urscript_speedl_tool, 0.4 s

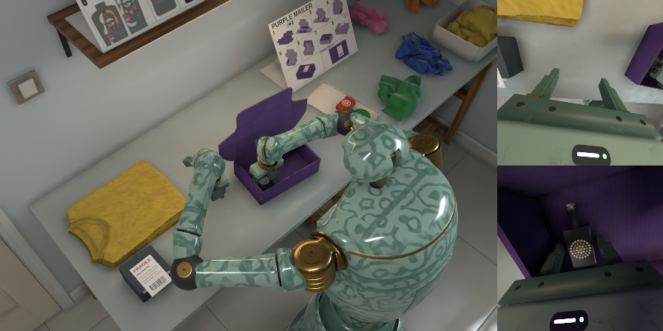R 56 1401 984, -7 99 11, 82 0 58, 62. L -118 1249 799, -5 100 7, 83 0 56, 75. Base. Camera 1422, 0 80 60, 100 0 0

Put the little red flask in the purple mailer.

speedl(in_tool([0.017, 0.000, -0.117, 0.00, 0.00, 0.00]), a=5) # right
rq_move(111) # right
speedl(in_tool([0.000, 0.000, 0.000, 0.00, 0.00, 0.00]), a=5) # left
rq_move(80) # left
set_base([0.000, 0.000, 0.000])
